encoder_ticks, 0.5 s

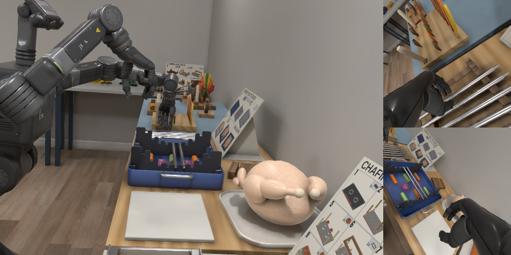R joints 112 67 -63 107 98 -93 19, 422 -292 1183, 0 0 -100, 90 43 0, 32, tips 15 23 124, 23 71 125, 7 70 126, -10 40 66, -21 39 60. L joints 111 54 -120 61 89 -84 102, 543 521 921, 3 -32 -95, 11 -94 32, 16, tips 15 -31 125, 21 -62 125, 4 -62 125, -13 -63 121, -28 -65 109. Torso joints 254. Base. Camera 488 -1456 1349, 8 97 -21, 99 -6 8
3324,2806,1329,3261,3169,984,2265,32,15,23,124,23,71,125,7,70,126,-10,40,66,-21,39,60,3314,2664,680,2740,3058,1088,3204,16,15,-31,125,21,-62,125,4,-62,125,-13,-63,121,-28,-65,109,254,0,0,2048

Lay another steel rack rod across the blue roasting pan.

3322,2807,1329,3263,3169,986,2265,32,15,24,124,23,71,125,7,70,126,-10,40,66,-21,40,60,3280,2658,661,2737,3067,1133,3222,16,15,-32,125,21,-63,126,4,-62,125,-13,-63,121,-28,-65,109,255,0,0,2048
